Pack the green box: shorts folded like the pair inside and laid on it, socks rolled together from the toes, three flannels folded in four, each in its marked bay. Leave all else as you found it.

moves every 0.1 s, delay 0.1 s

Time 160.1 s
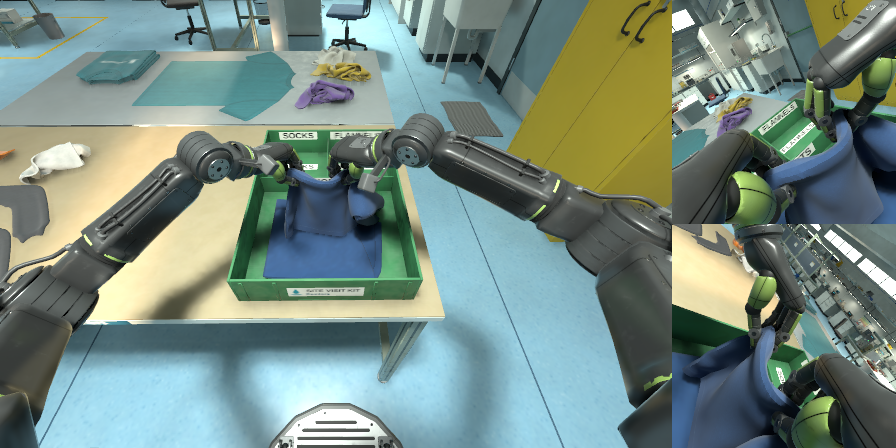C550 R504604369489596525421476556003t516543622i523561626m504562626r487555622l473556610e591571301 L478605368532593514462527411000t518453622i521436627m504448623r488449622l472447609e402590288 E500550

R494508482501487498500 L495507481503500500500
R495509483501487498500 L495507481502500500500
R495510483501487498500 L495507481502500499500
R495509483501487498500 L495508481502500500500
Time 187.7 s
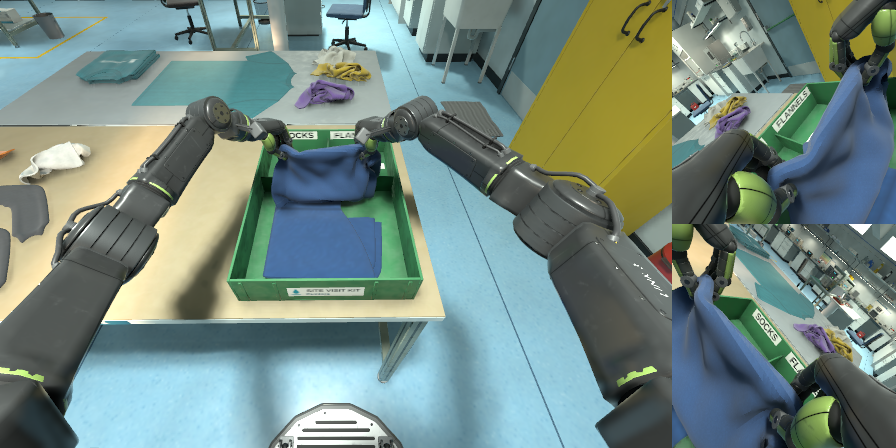C550 R518612401491598518454479586000t520545621i516563626m504558625r487554621l473555609e575569308 L467612401523597510448521417000t519453622i520435627m504449623r488449622l472447609e423578305 E500550

R501504478503500501500 L501504478503500500500
R500504477503500501500 L500503477503500500500
R500504478502500500500 L500503478503500500500
R500504479502500500500e514504492 L500503479503500500500
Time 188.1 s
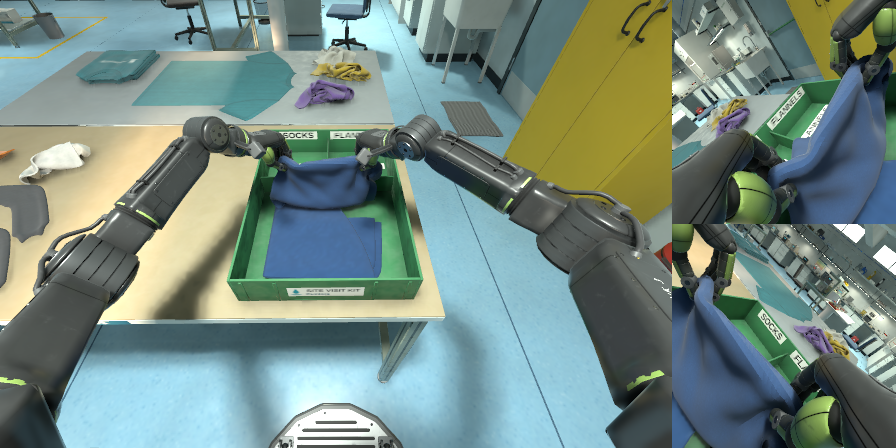C550 R518614393490597523454475585000t520545621i516563626m504558625r487554621l473555609e584574304 L467614393523596515448525418000t519453622i520435627m504449623r488449622l472447609e415586298 E500550

R500504479503500500500 L500504479502501500500
R501504479503500500500 L500504479502501500500
R501504478502500500500 L501504479503500500500
R500504478502500500500 L500504478503500500500e486506486
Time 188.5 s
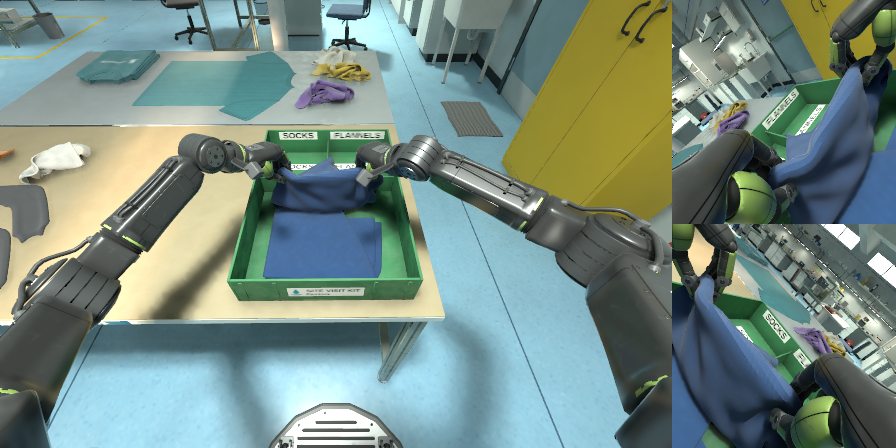C550 R518617384491596527454472584000t520545621i516563626m504558625r487554621l473555609e590577299 L467616384523596518448528419000t519453622i520435627m504449623r488449622l472447609e408591291 E500550

R500505478502500500500 L500504478502500500500
R500505479502500500500 L500505478502500500500
R500505479502500501500 L501506478502500500500
R501505478503500501500 L500505479502500500500
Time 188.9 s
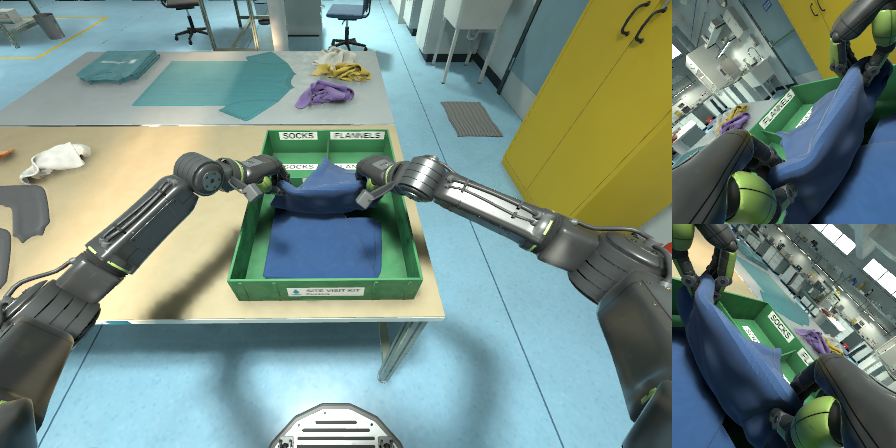C550 R518619376491595530454469583000t520545621i516563626m504558625r487554621l473555609e595581295 L467619376523595522448531420000t519453622i520435627m504449623r488449622l472447609e402594284 E500550

R501505478 L501505479502501500500
R501506478502500500500 L500505478502501500500
R500506478502500500500 L500506478502500500500
R500505480502500500500 L500505480502500500500
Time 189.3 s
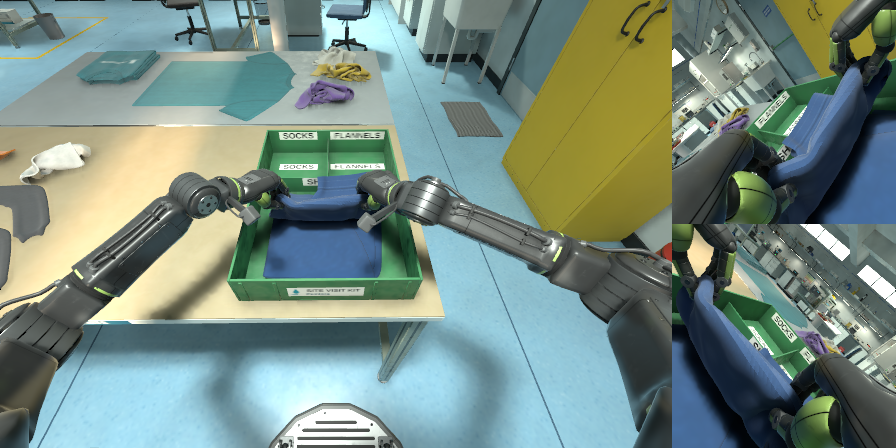C550 R518622367490594534454466582000t520545621i516563626m504558625r487554621l473555609e599585290 L467622367523594525448534421000t519453622i520435627m504449623r488449622l472447609e398597277 E500550

R500502488 L501503487
R500500495
hold
hold
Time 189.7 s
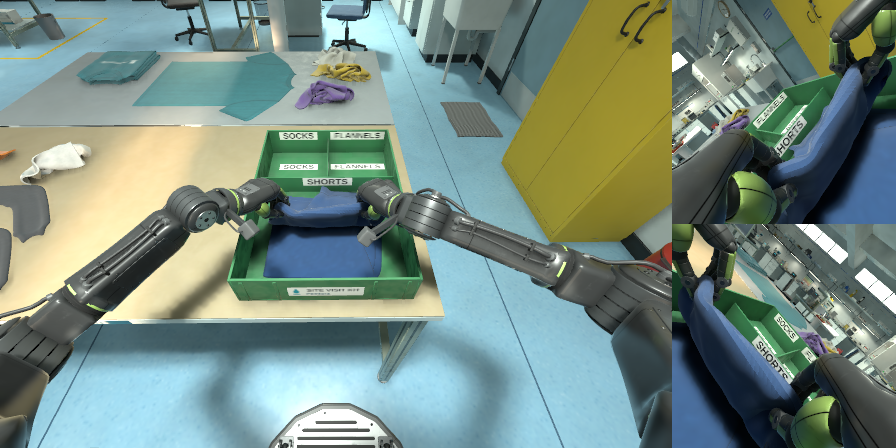C550 R518623363490593535454464582000t520545621i516563626m504558625r487554621l473555609e601588287 L467623363523594527448535422000t519453622i520435627m504449623r488449622l472447609e396598273 E500550

hold
L500498498501500500500
R500498498
hold
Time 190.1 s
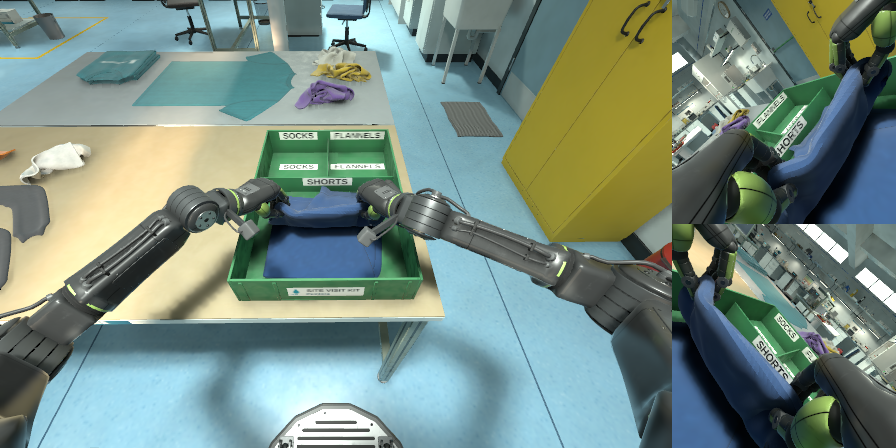C550 R518623363490593535454465582000t520545621i516563626m504558625r487554621l473555609e601588287 L467623363523594527448535422000t519453622i520435627m504449623r488449622l472447609e396598273 E500550

hold
hold
R500502490501500500500 L500502490
R500505481502500500500e506505492 L499505481501500500500
R500506476502500500500 L499506477502500500500
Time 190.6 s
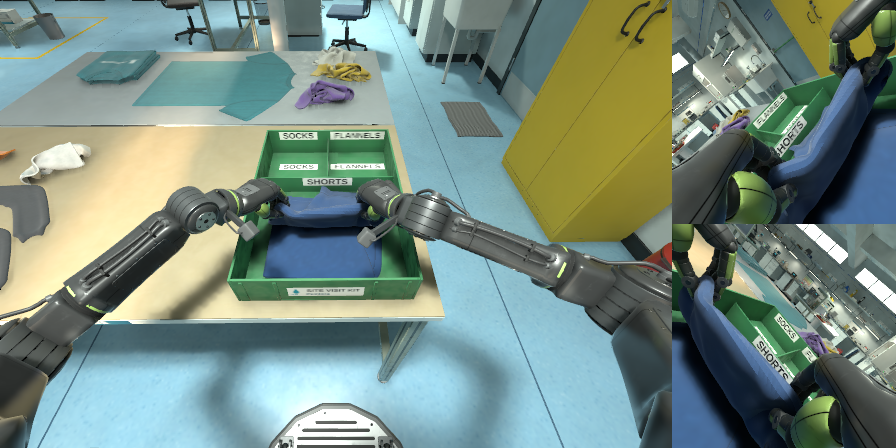C550 R518624362490593535454464581000t520545621i516563626m504558625r487554621l473555609e601588286 L467624362523594527448535422000t519453622i520435627m504449623r488449622l472447609e395599272 E500550

R500506476 L499506477502500500500
R500506477501500500500 L499507477
R501507478502500500500 L499507478501500500500
R501507478502500500500 L499507478502500500500
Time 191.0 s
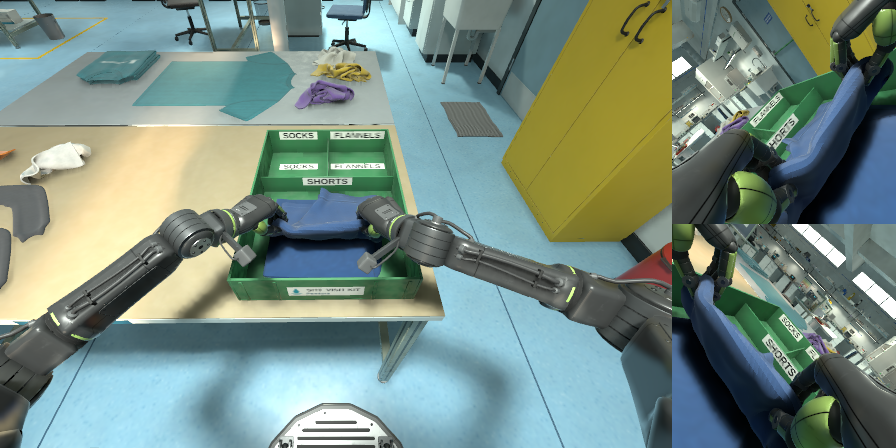C550 R518627353490592537454463581000t520545621i516563626m504558625r487554621l473555609e604591282 L467627353523593529448537423000t519453622i520435627m504449623r488449622l472447609e392601264 E500550

R500507478502500500500 L499507478503500501500
R500507479502500500500 L499508478
R501507480502500500500 L499507480502501500500m501504498
R501504487 L499504487
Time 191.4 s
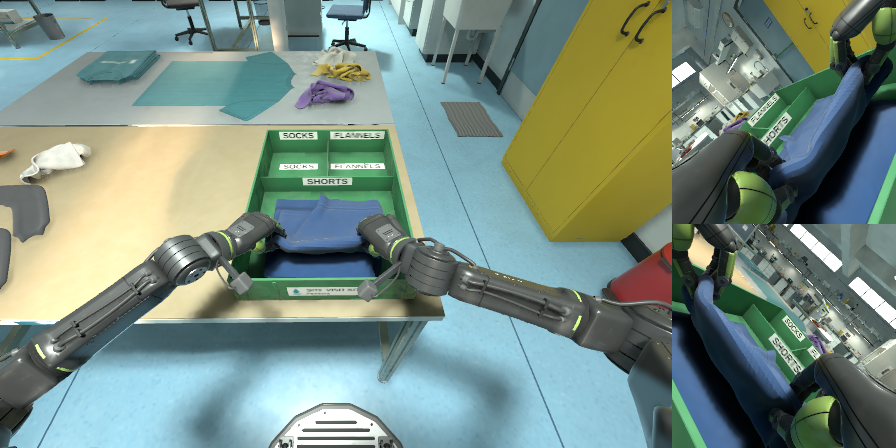C550 R518630344491591540454460579000t520545621i516563626m504558625r487554621l473555609e606596276 L466631344522592532448539424000t519452622i520435627m504449623r488449622l472447609e389602256 E500550

hold
hold
hold
hold
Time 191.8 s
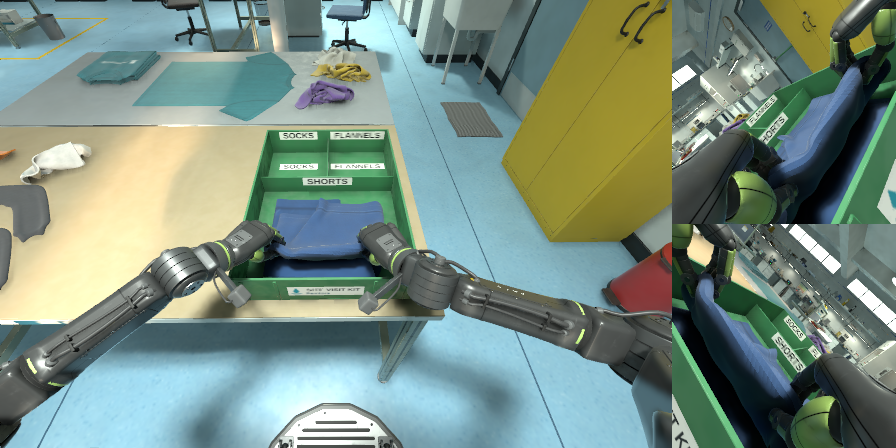C550 R518632341491591541454459579000t520545621i516563626m504558625r487554621l473555609e606597274 L466632341523592533448540425000t519452622i520435627m504449623r488449622l472447609e388602253 E500550

hold
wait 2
Rt499521489i504479492m500492496 Lt501475485i499528489
Rt498515493i504483494m500494497 Lt499487494i500521493m500500499r500497500l500497500
Rt497513495i502483495m500494498 Lt496506501i498509497m500493502r500492500l500493500
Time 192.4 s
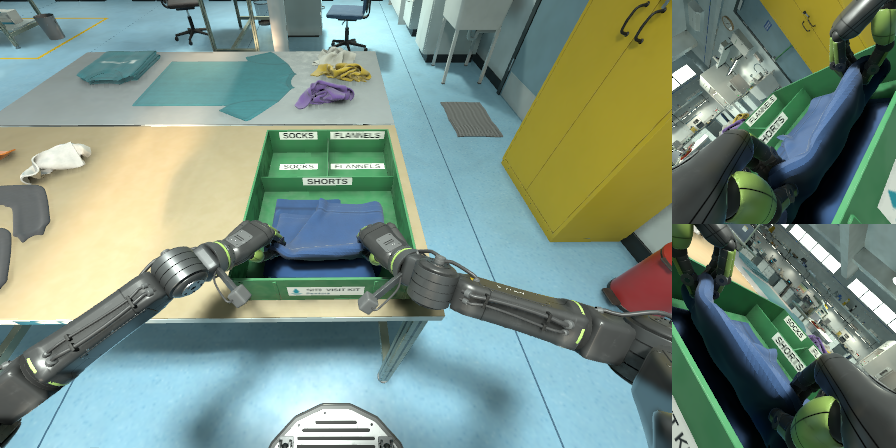C550 R518632341491591541454459579000t520545621i518563626m504558625r487554621l473555609e606597274 L466632341523592533448540425000t520453622i523435627m505449623r488449622l472447609e388602253 E500550

R500498498t495505498i500489496m500497499r500502500l500503500 Lt494513503i496505498m499490503r500492500l499492500
Rt494495501i500495498m500501500r500506500l500506500 L501498498t494514503i498505498m499490504r500494500l500494500
Rt494490502i501498499m500502500r500506500l500506500 Lt496511501i499504498m499493502r500497500
Rt494491502i500498500l500505500 Lm500498500l501498500
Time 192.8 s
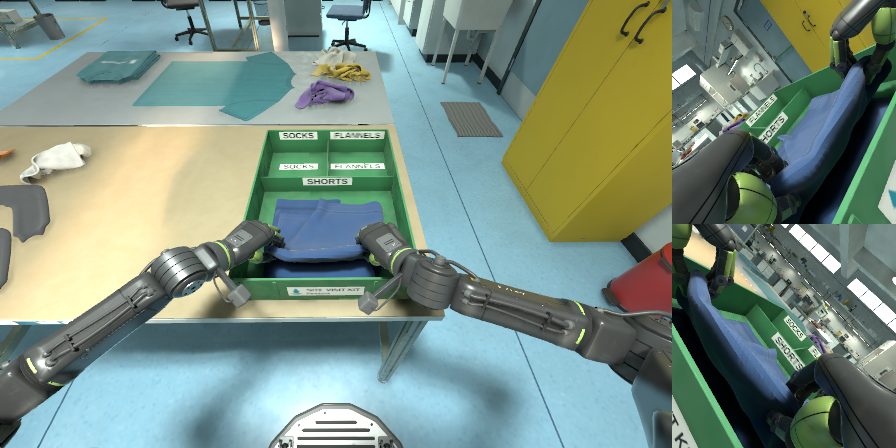C550 R518632341491591541454459579002t521543623i520562626m504558625r487555621l473557609e606597274 L466632341523592533448540425007t517462624i521439626m504443625r488442622l472440609e388602253 E500550

Rt496494501i500499500 Lt500500499
Rt497494500i500502499m500503500r500504500l500504500 Lt501500500i500497500m500498500r500497500l500497500
Rt498495500 Li500496501m500498500
Ri500502500
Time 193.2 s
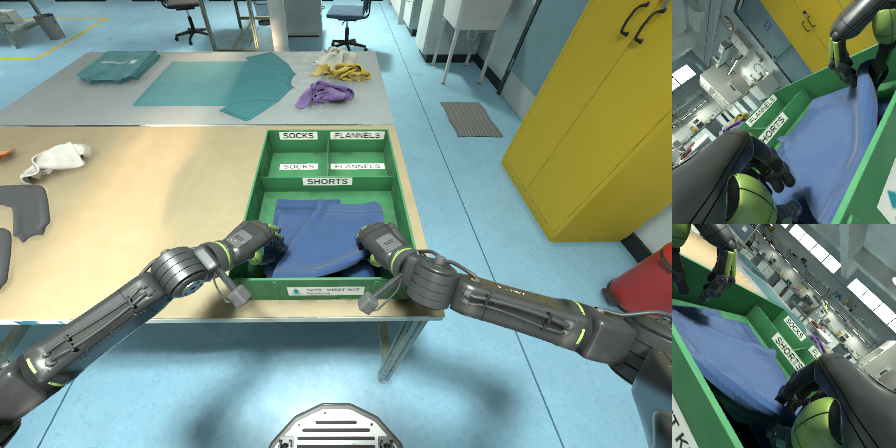C550 R518631341491591541454459579015t515531625i521560625m504561625r487561621l473563609e606597274 L466632341523592533448540425014t514469624i520441624m504439625r488439622l472437609e388602253 E500550

hold
R500498499t500497499i500503500m500503500r500503500l500503500 Lt500502500i500497500m500497500r500497500l500497500
Rt500498499i500503500 L500498499
Lt500502500
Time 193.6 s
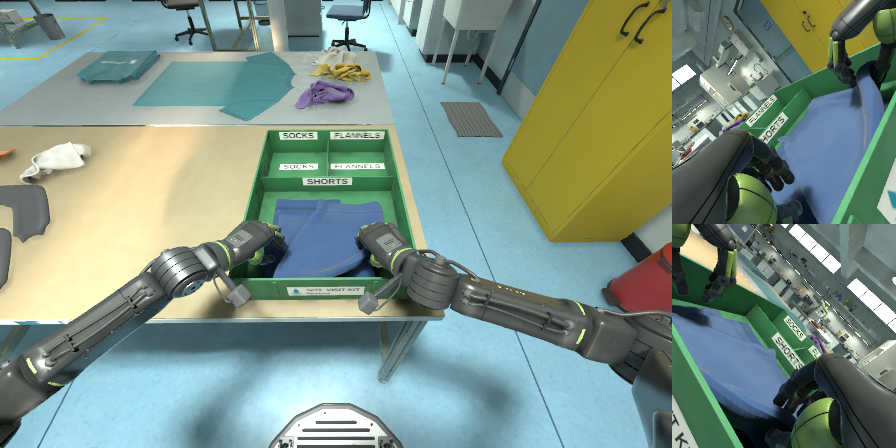C550 R518631341491591541454459579020t514527625i521563625m504563625r487564621l473565609e606597274 L466632341523592533448540425017t515470625i521438625m504437625r488437622l472435609e388602253 E500550

hold
Rt501498500i500503500m500503500r500503500l500503500 Lt500503500i500497500m500497500r500497500l500497500
R501498499 Lt500503500
hold
L501498499
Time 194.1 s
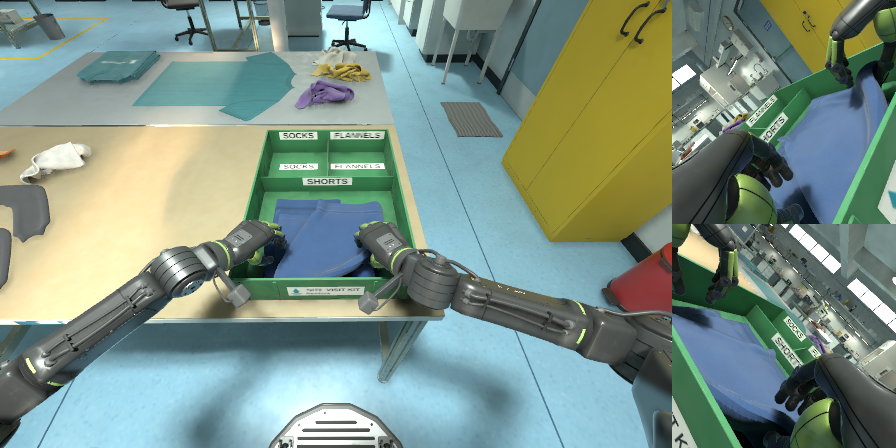C550 R518631341491591541454459579029t515523624i521568625m504568625r487569621l473570609e606597274 L466631341523592533448540425026t515474624i521433625m504432625r488432622l472430609e388602253 E500550

Rt500498500i500503500m500503500r500503500l500503500 Lt500503500i500497500m500497500r500497500l500497500
hold
R500499498
Rt500501500
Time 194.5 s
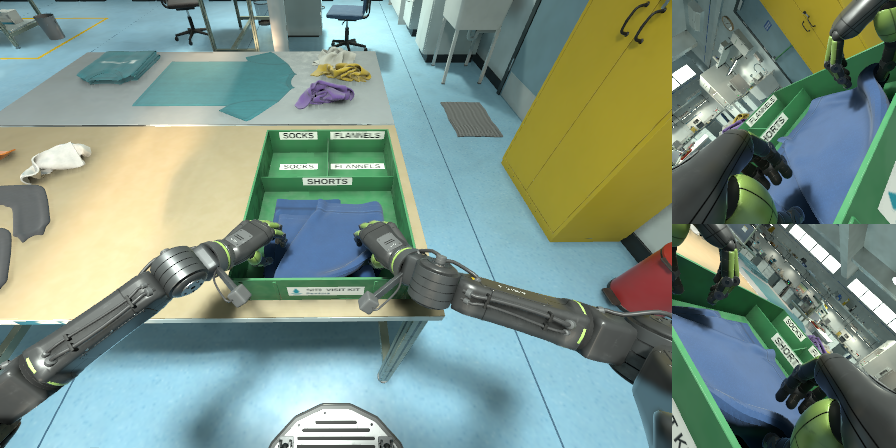C550 R518631341491591541454459579034t515521624i521571625m504571625r487571621l473573609e606597274 L466631341523592533448540425032t515476624i521430625m504429625r488429622l472427609e388602253 E500550

Rt500499500i500503500m500503500r500503500l500503500 Lt500504500i500497500m500497500r500497500l500497500
R500498499 L500498498
hold
hold
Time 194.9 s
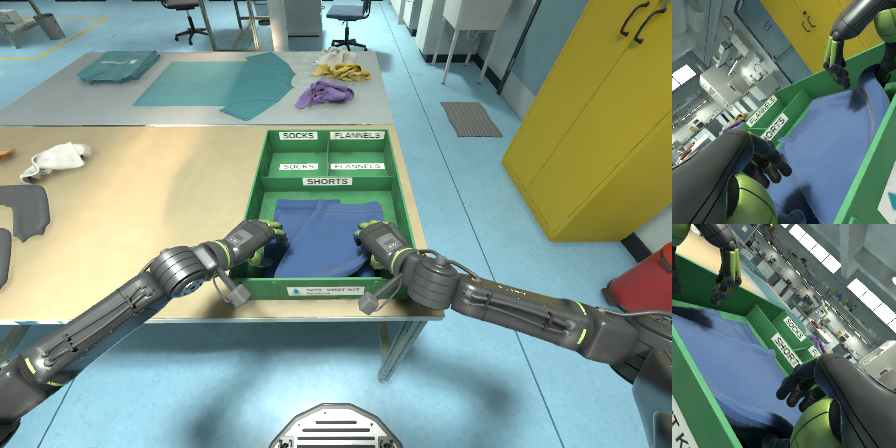C550 R518631340491591541454459579037t515521624i521573625m504573625r487574621l473576609e606597274 L466631341523592533448540425037t514479624i521428625m504427625r488427622l472425609e388602253 E500550

Rt500497500i500503500m500503500r500503500l500503500 Lt501503500i500497500m500497500r500497500l500496500
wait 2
Lt500501500
Rt500497500i500503500m500503500r500503500l500503500 L500498499t500503500i500497500m500497500r500497500l501497500
R501498499
Li500497500l500498500
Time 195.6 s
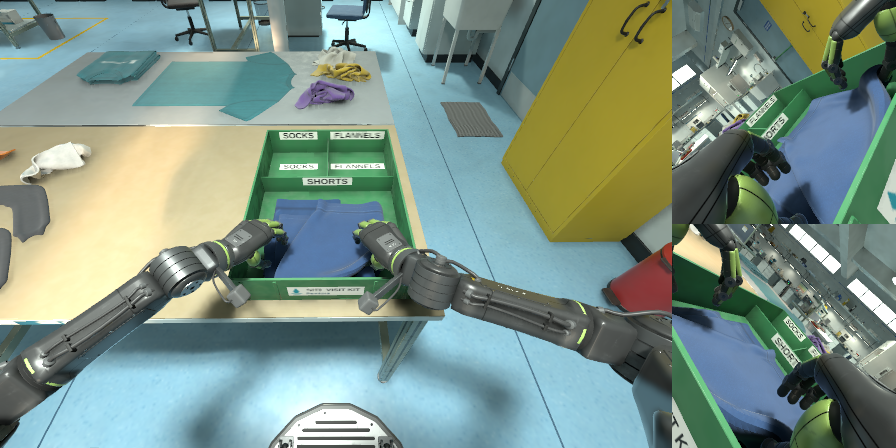C550 R518631340491591541454459579045t515517624i521577625m504577625r487578621l472580609e606597274 L466631341523592533448540425045t515483624i521423625m504423625r487423622l472420609e388602253 E500550

hold
R502494496t500497500i500503500m500503500r500503500l500503500 L498494496t500503500i500497500m500498500r500497500l500498500
R507484490 L494483490
R511475484t500496500i500504500m500504500r500504500l500504500e515485496 L490475485t500505500i500496500m500496500r500495500l500496500
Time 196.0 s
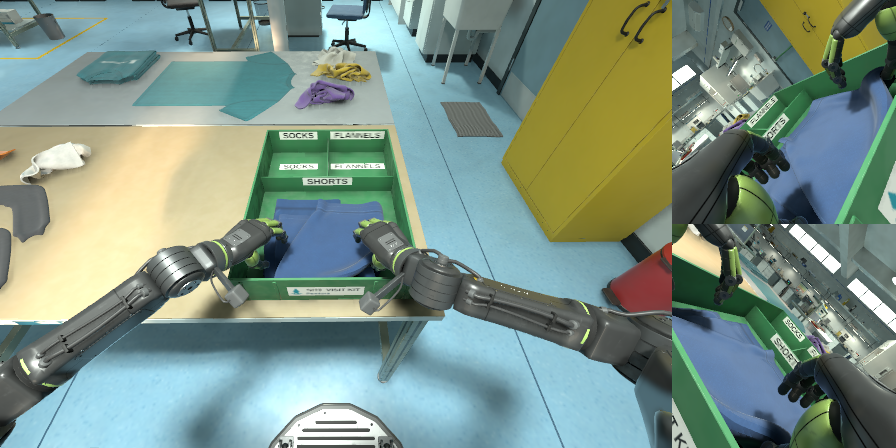C550 R518630340491591541454459579051t515514624i521580625m504580625r487580621l472582609e607596274 L466630340523592533448540425051t515486624i521420625m504420625r487420622l472417609e387601253 E500550

R512473482t500497500i500503500m500503500l500503500e516483496 L489473482
R513473484498501500500e514483498 L488473484499498501500
R514475489494503500500e512481502 L487474488495495502500i500499500
R516475492491504500500 L486475492492492503500
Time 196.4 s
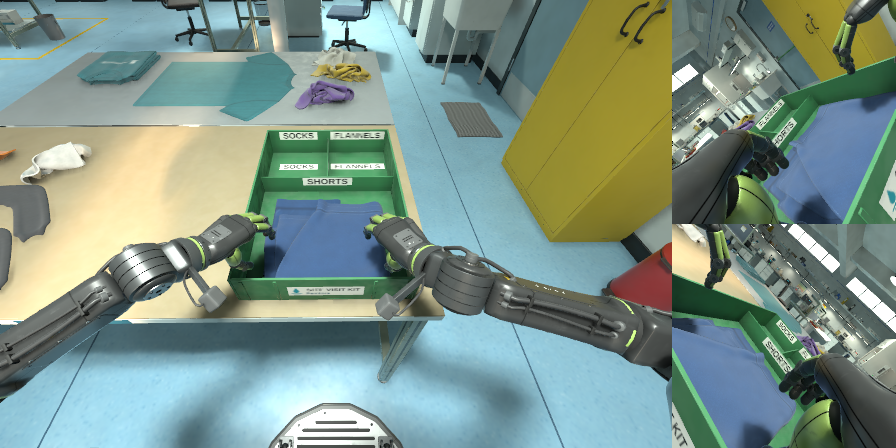C550 R523619334491591541455460580059t515510624i521584625m504584625r487584621l472587609e613590272 L461619334522592533448540424059t515490624i521417625m504416625r487415622l472413609e381594250 E500550

R517475493490504499500 L486475493492491504500
R516476492489504499500 L486475492492492505500
R516475492490505499500 L486475491492492505500
R517475492490505499500 L485475491492492504500
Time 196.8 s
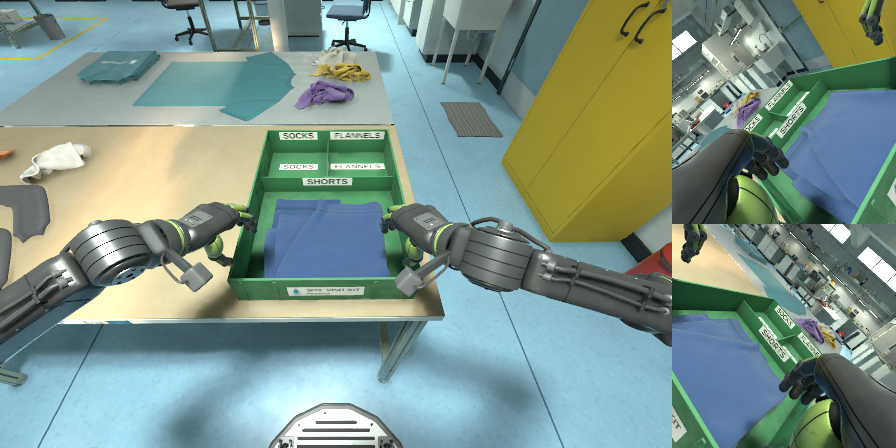C550 R531608329494596526460474588059t515510624i521584625m504584625r487584621l472587609e617581274 L453608329512597523457526413060t515491624i521416625m504416625r487415622l472413609e377588252 E500550

R517475492489505500500 L485475492492492504500
R513480493491504500500 L488480493493493504500
R507490496 L494489496
hold
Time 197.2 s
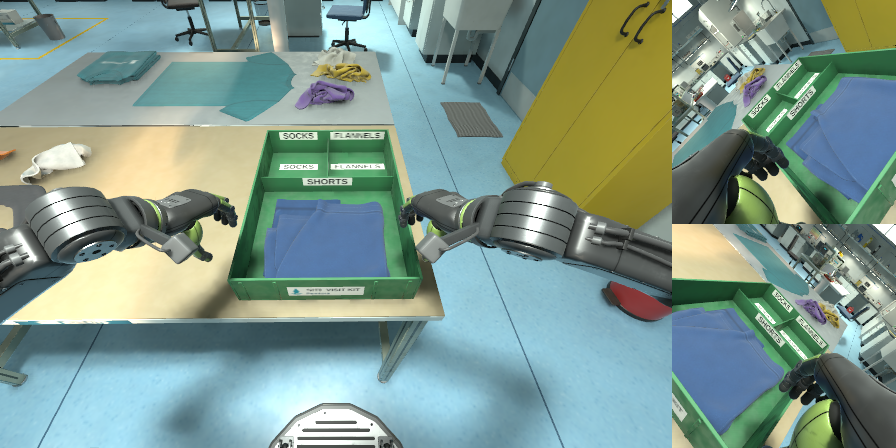C550 R537600326495599514466485593059t515510624i521584625m504584625r487584621l472587609e620573275 L448600326505599514465515407060t515491624i521416625m504416625r487415622l472413609e376582257 E500550

R500499499
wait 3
R500500500 L500500500
hold
hold
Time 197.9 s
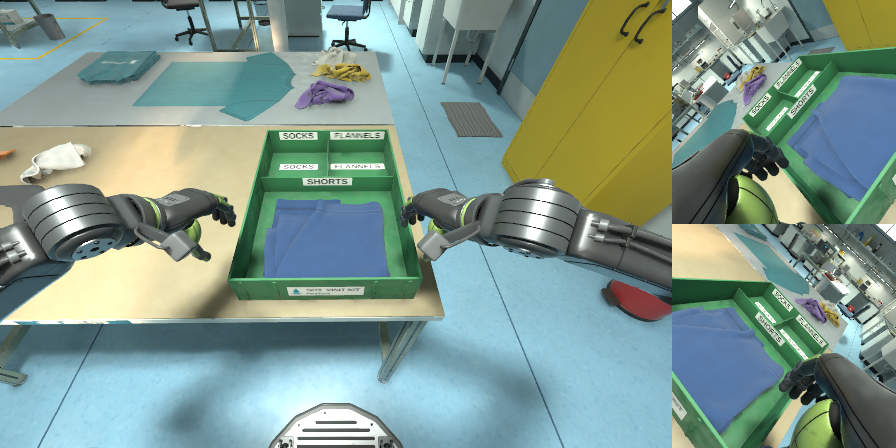C550 R537599326495599513466486593059t515510624i521584625m504584625r487584621l472587609e620572275 L447600326505599513466514407060t515491624i521416625m504416625r487415622l472413609e376582258 E500550

hold
B500501500
B500503500
B500507500
B500512500
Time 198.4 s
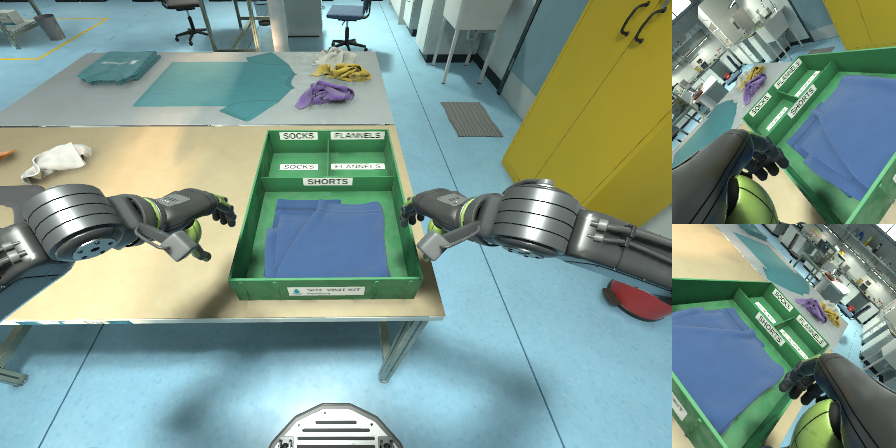C550 R537600326495599513466486593059t515510624i521584625m504584625r487584621l472587609e620572275 L447600326505599513466514407060t515491624i521416625m504416625r487415622l472413609e376582258 E500550

B500516499
B501520499
B501525500
B501529500
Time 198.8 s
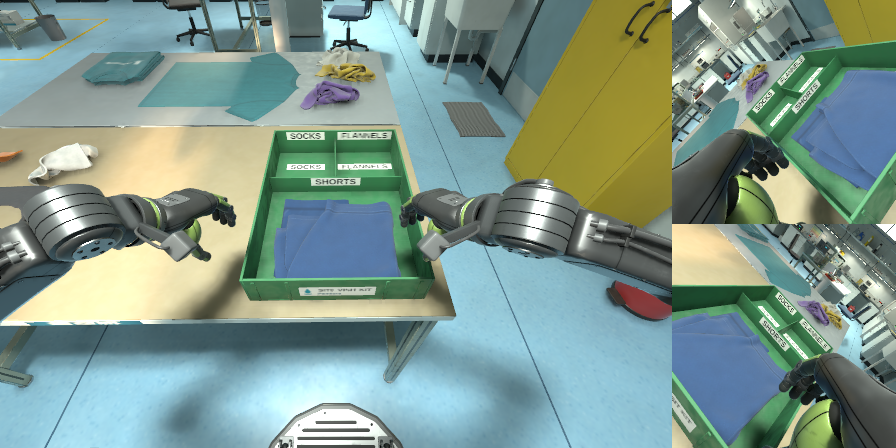C550 R537599326495599513466486593059t515510624i521584625m504584625r487584621l472587609e621572275 L447600326504599514466514407060t515491624i521416625m504416625r487415622l472413609e377582258 E500550

B500532499
B500535499
B501539499
B501543499
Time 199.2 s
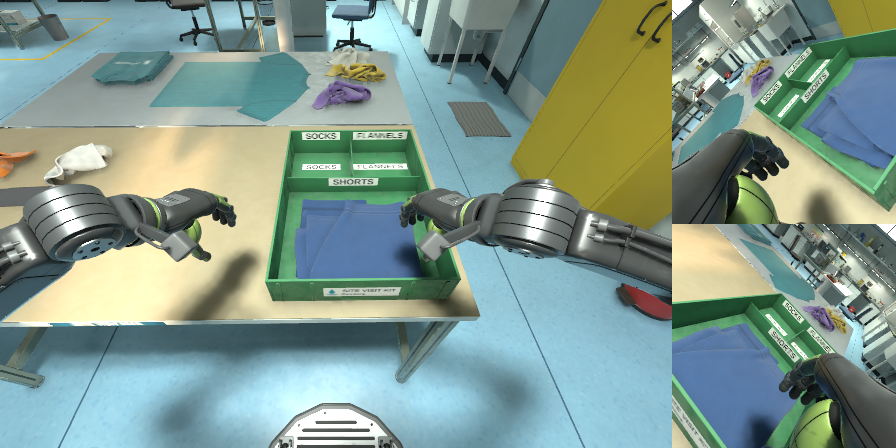C550 R537600326495599513466486593059t515510624i521584625m504584625r487584621l472587609e620572275 L447600326505599513466514407060t515491624i521416625m504416625r487415622l472413609e376582257 E500550

B501546499
B501549500
B501552499
R499499499 B501555499
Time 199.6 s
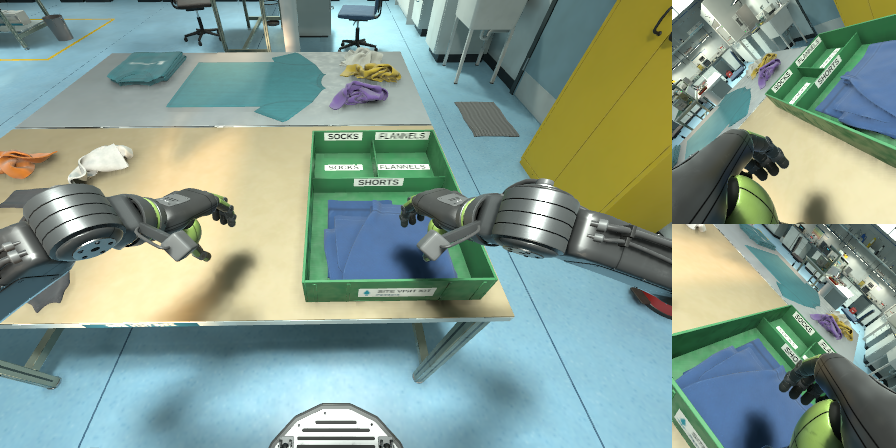C550 R537600326495599513466486593059t515510624i521584625m504584625r487584621l472587609e622572274 L447600326505599513466514407060t515491624i521416625m504416625r487415622l472413609e379582258 E500550

B501557499
L499499499 B501559499
B501561499
B501564499
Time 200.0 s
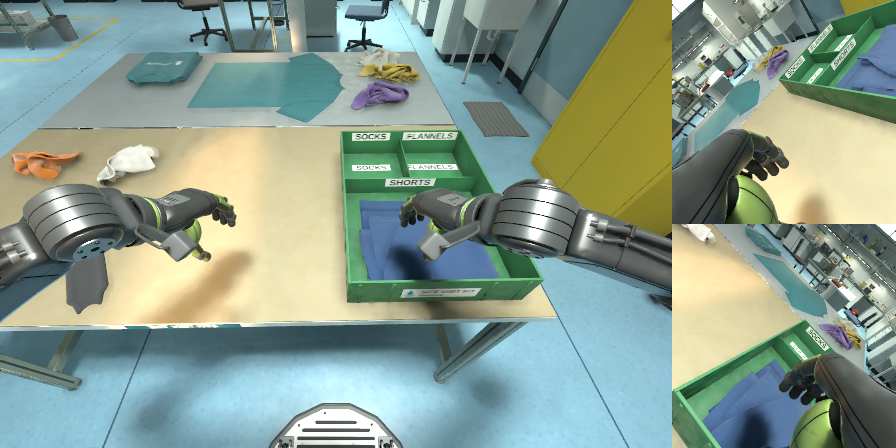C550 R537600326495599513466486593059t515510624i521584625m504584625r487584621l472587609e623572275 L447600326505599513466514407060t515491624i521416625m504416625r487415622l472413609e379582258 E500550

B501565499
B502566498
B502568498
B501569499
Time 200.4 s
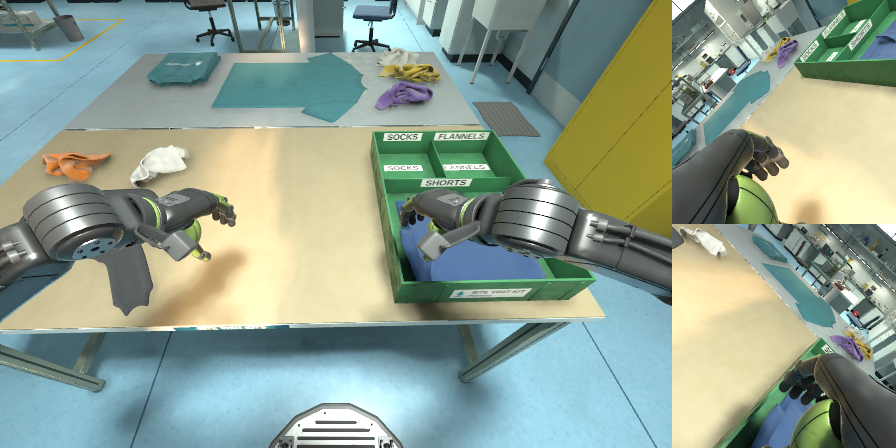C550 R537600326495599513466486593059t515510624i521584625m504584625r487584621l472587609e623573275 L447600326505599514466514407060t515491624i521416625m504416625r487415622l472413609e380582258 E500550

B501569499
B502569499
B502570498
B501570498
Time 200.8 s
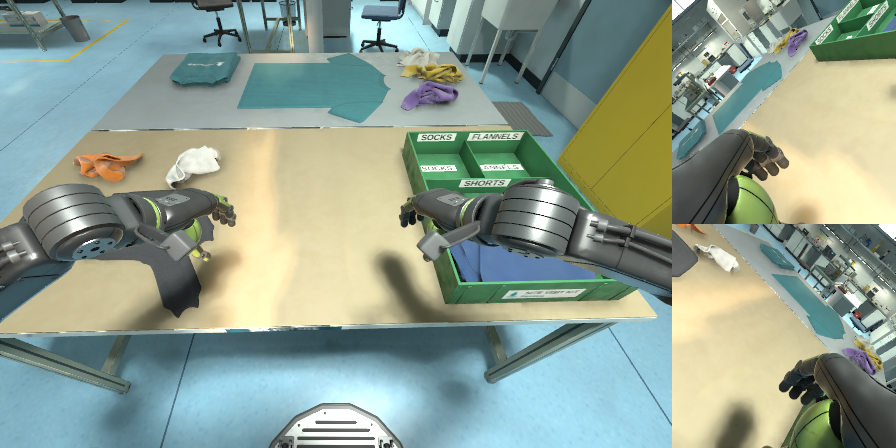C550 R537599326495599513466486593059t515510624i521584625m504584625r487584621l472587609e624573275 L447600326505599514466514407060t515491624i521416625m504416625r487415622l472413609e380582258 E500550

B501569499
B501568499
B501567499
B501566499
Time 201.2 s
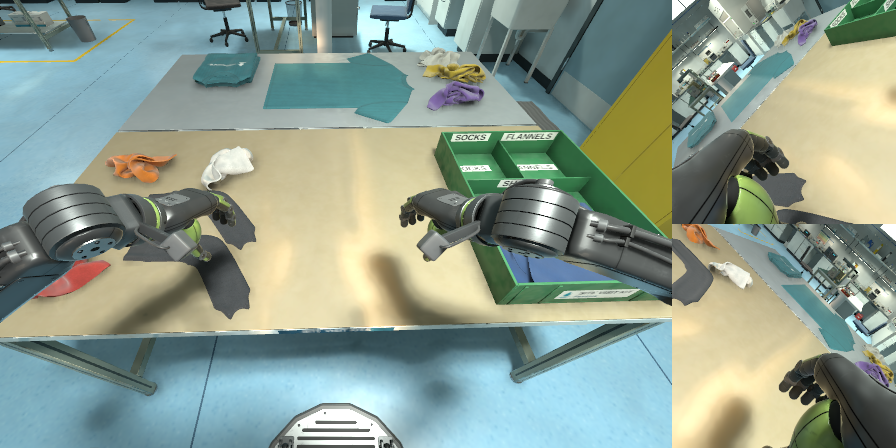C550 R537600326495599513466486593059t515510624i521584625m504584625r487584621l472587609e624572275 L447600326505599513466514407060t515491624i521416625m504416625r487415622l472413609e380582257 E500550

B502565499
B502563498
B501561498
B501559499
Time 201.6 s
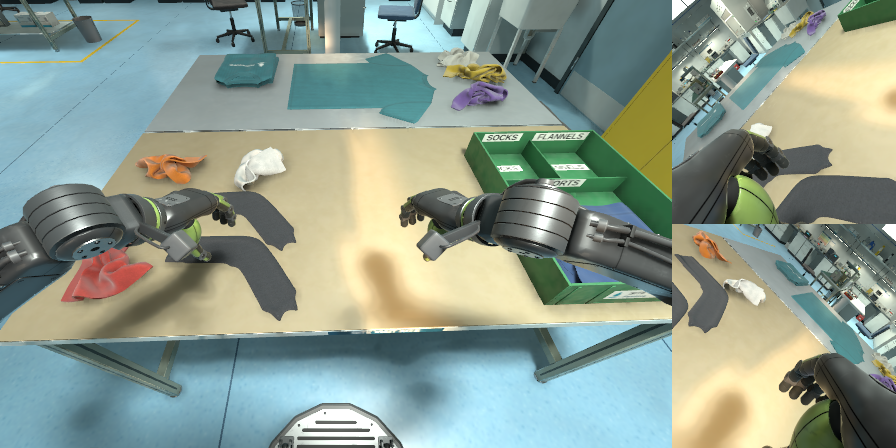C550 R537600326495599513466486593059t515510624i521584625m504584625r487584621l472587609e620572275 L447600326505599513466514407060t515491624i521416625m504416625r487415622l472413609e376582258 E500550

L502498498500500500500 B501557499
B501554499
L501499499 B501552499
B501549499
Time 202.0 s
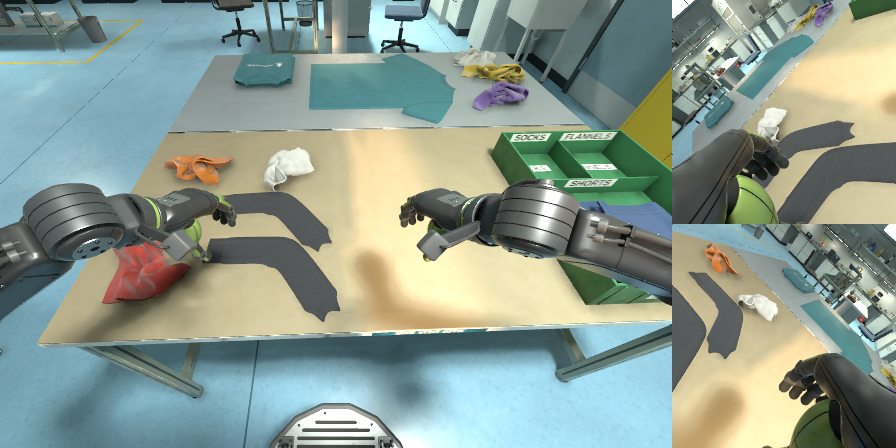C550 R537599326495599513466486593059t515510624i521584625m504584625r487584621l472587609e623572275 L448600326505599513466514407060t515491624i521416625m504416625r487415622l472413609e379582258 E500550

B501545499
B501542499
B501539500
B500535500
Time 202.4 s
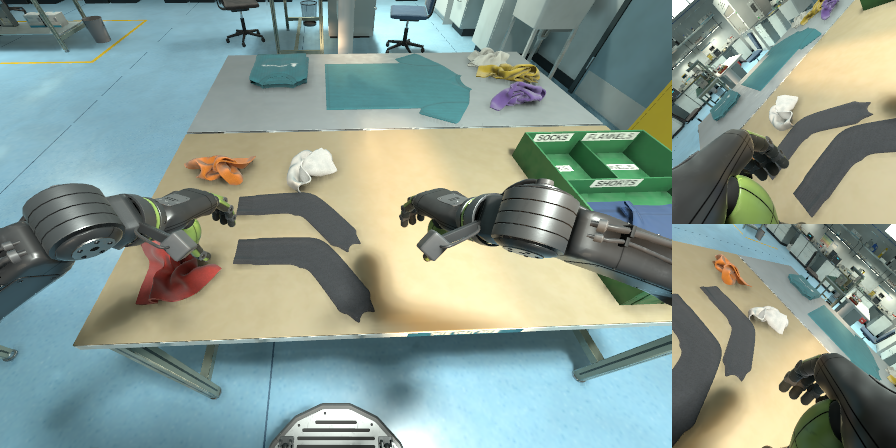C550 R538599326496599513466486593059t515510624i521584625m504584625r487584621l472587609e620572275 L448600326505599513466514407060t515491624i521416625m504416625r487415622l472413609e377582258 E500550

B500531499
B500527499
B501523500
B501519500
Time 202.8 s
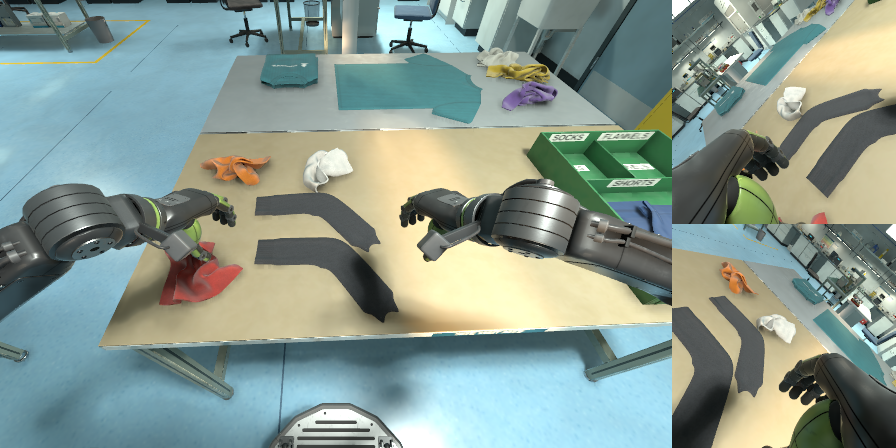C550 R538599326496599513466486593059t515510624i521584625m504584625r487584621l472587609e622572275 L448600326505599513466514407060t515491624i521416625m504416625r487415622l472413609e378582258 E500550

B500515499
B500511499
B500507500
hold
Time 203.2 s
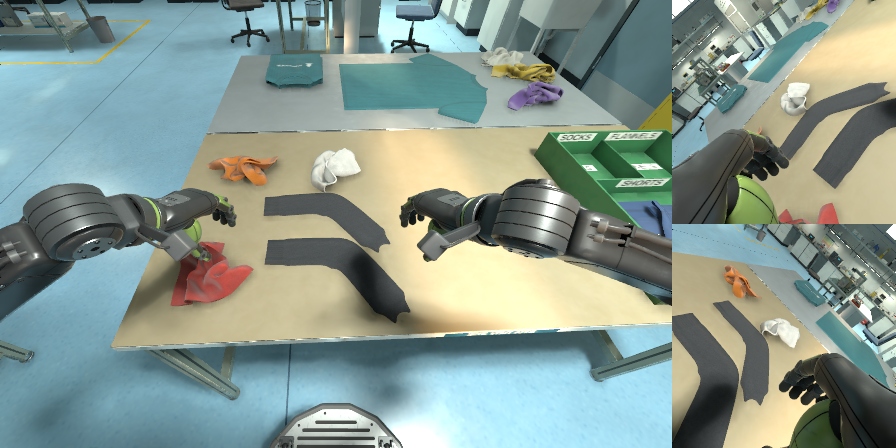C550 R538599326495599513466486593059t515510624i521584625m504584625r487584621l472587609e621572274 L448600326505599513466514407060t515491624i521416625m504416625r487415622l472413609e377582258 E500550

hold
hold
R501501499 L501501499
R500507499e500508500 L500507499e500508500
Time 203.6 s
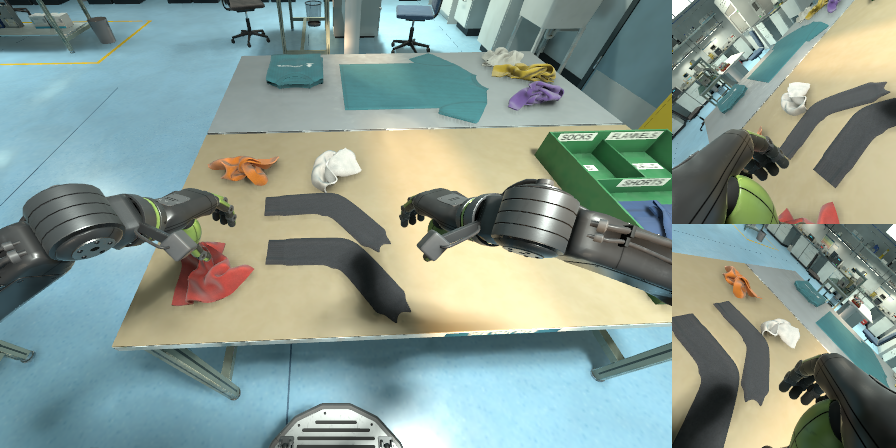C550 R537600326495599513466486593059t515510624i521584625m504584625r487584621l472587609e620572275 L447600326505599513466514407060t515491624i521416625m504416625r487415622l472413609e376582258 E500550

R499515499e500516500 L500515499e500517501
R499522498e500522500 L500522498e500522500
R500525499e500524499 L500525499e500523498
R501523499e500523499 L500523499e500522499
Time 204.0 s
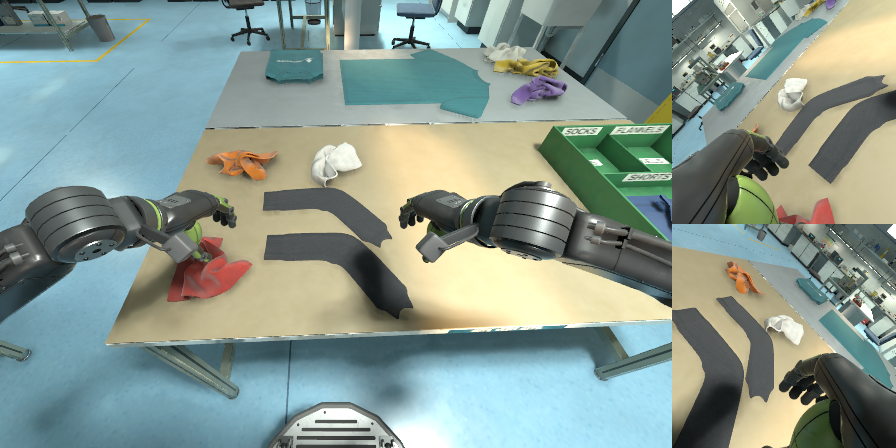C550 R537601326495599513466486593059t515510624i521584625m504584625r487584621l472587609e620572275 L447601326505599513466514407060t515491624i521416625m504416625r487415622l472413609e376581257 E500550

R501521499e500522500 L500521499e500522500
R500521499e500522500 L500521499e500522500
R500521499e500522500 L500521499e500522500
R500518499e500521501 L500518499e500521501
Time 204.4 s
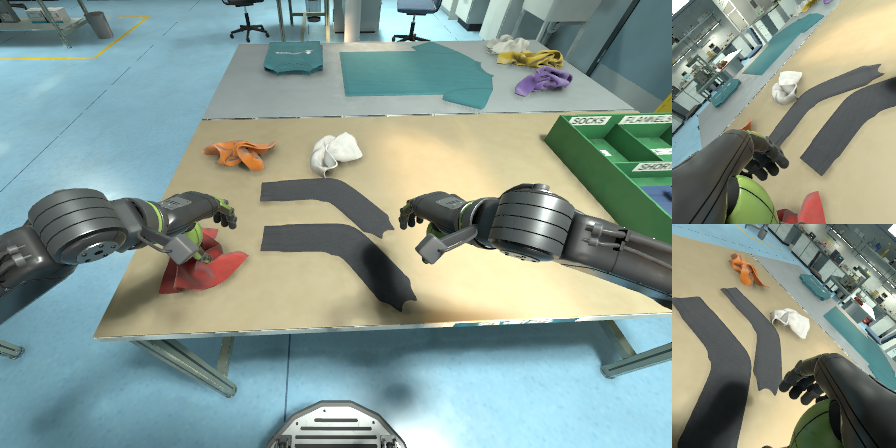C550 R537601326495599513466486593059t515510624i521584625m504584625r487584621l472587609e620573274 L447601326505599513466514407060t515491624i521416625m504416625r487415622l472413609e376582257 E500550

R500512499e500517502 L500512499e500519503
Re500509502
hold
hold
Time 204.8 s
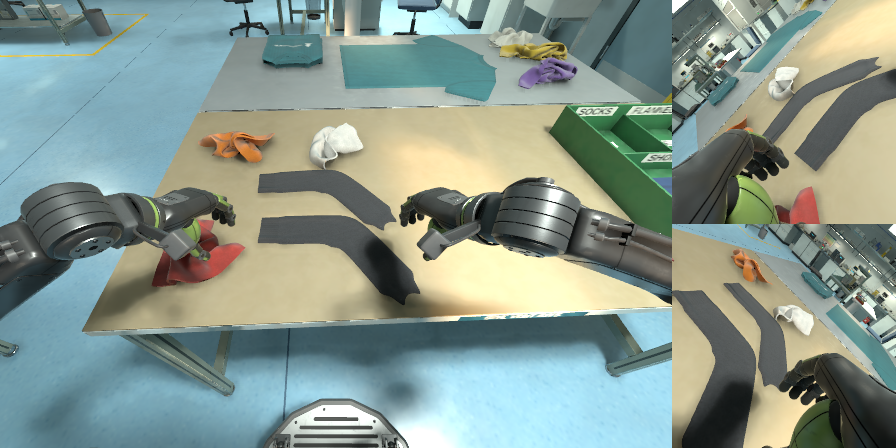C550 R537599326495599513466486593059t515510624i521584625m504584625r487584621l472587609e620572275 L447599326505599513466514407060t515491624i521416625m504416625r487415622l472413609e376582258 E500550

hold
hold
R497505511499507500500t500501500i500499500m500499500r501499500l500499500 L504505517499499500500t500499500i500501500m500501500r500501500l500501500
R493510522498514500500t500502500m501500500r501498500l500497500 L508510535498498500500r500503500l500502500
R491512528498516500500t500507500i500497500m500499500r500498500 L510512543498497501500t500493500i500504500m501502500
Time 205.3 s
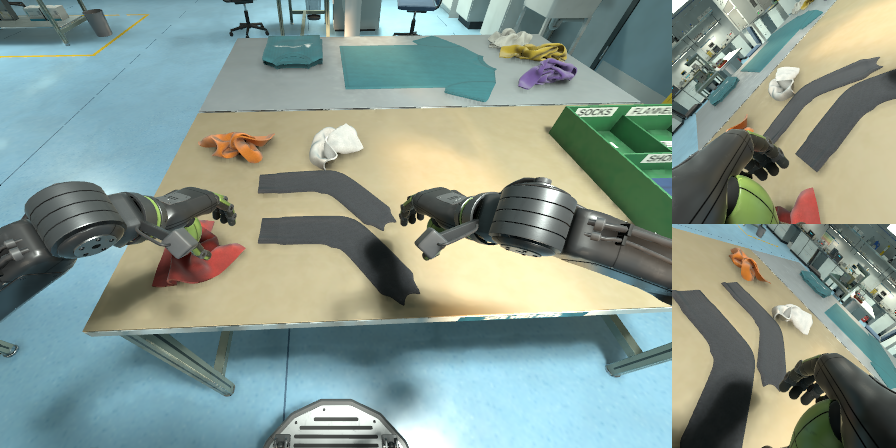C550 R537600328496599513470486594059t515510624i521584625m504584625r487584621l472587609e618574277 L448600329505599513467514407059t515491624i521416625m504416625r487415622l472414610e378584261 E500550

R491511529498516500500t500503500i500497500m500497500r500498500l500498500 L509511543499497501500t500497500i500503500m500503500r500503500l500502500
R491511527498516500500t501509500i500495500 L509511541499497501500t500490499i500505499m500503499
R492510525499516500500t500500501i500498500m500496500r500498500l500498500 L509511540499497501500t500501500i501500500m500501500r500502500l500502500
R492510525499517500500t500505500i500497500m500499500r500498500 L509511540499497501500t500494500i500503500m500502500
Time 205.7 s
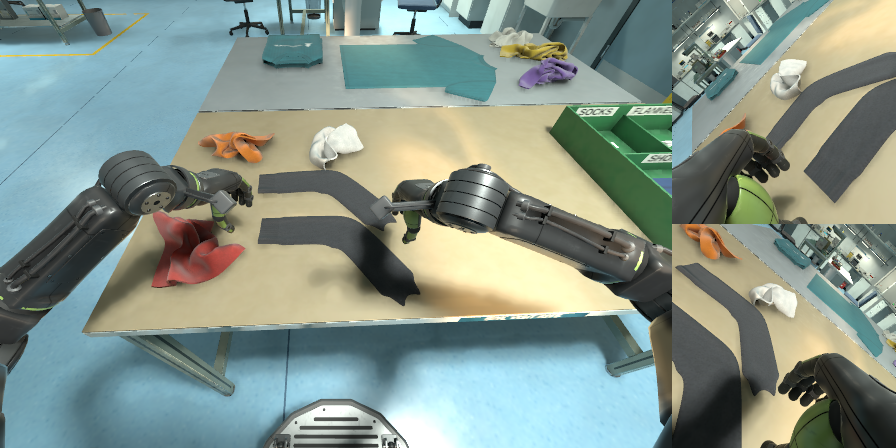C550 R533605338498599510490490599052t515514624i521581625m504582625r488582621l472584609e607579287 L451605345504599510470511405052t515486624i521419625m504419625r487418622l472416610e389590274 E500550

R492511526499517500500t500499500i500499500r500497500l500498500 L509511541499497501500t500501500i500500501m500500501r500502500l500502500
R491511527498516500500t500499500m500498500 L509511542499497500500t500495500i500503500m500501500
R491510527498516500500t500499500m500499500r500497500l500498500e471502517 L509510542499497500500t500501500i500501500r500503500l500503500
R492510526499516500500t500505499i500498500e470500516 L508510541499497501500t500496500i500503500m500502500r500502500
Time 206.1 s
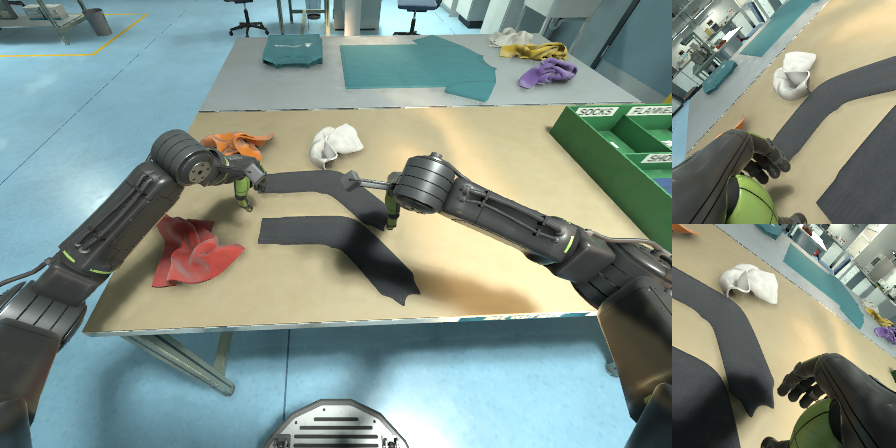C550 R529610352499600507518493598047t515517625i521578625m504580625r488579621l472581609e594583295 L456610365502600507474507404046t515482624i521422626m504420626r487421622l472419610e401592285 E500550

R492510526499516500500t500501500m500497500r500498500l500497500 L508510541499497501500t500501500i500501500m500501500r500503500l500502500
R492511526499516500500t500507499i500496500 L509511541499497501500t500496500i500502500m500501500
R491510526499516500500t500499500m500496500r500498500l500498500 L509511541499496501500t500501500i500502500m500504500r500502500l500502500
R492510526499516500500t500506499i500496500m500499500 L509511541499496500500t500495499i500503499m500502499
